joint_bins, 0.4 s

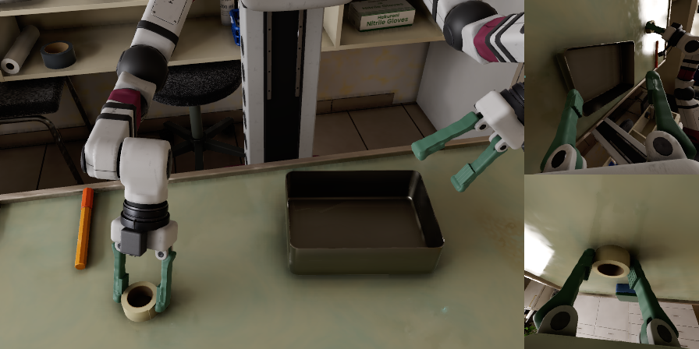R joints 47 32 45 -160 70 -164, 632 -367 22, 41 -18 -89, 42 91 0, 51. L joints 66 17 55 65 -106 29, 598 95 180, -3 -70 -72, 3 -72 70, 100. Torso joints 621. Camera 1105 -262 672, -73 13 -67, 18 98 -1

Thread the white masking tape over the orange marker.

131 133 146 131 151 138 106 122 127 140 137 132 136 224 128
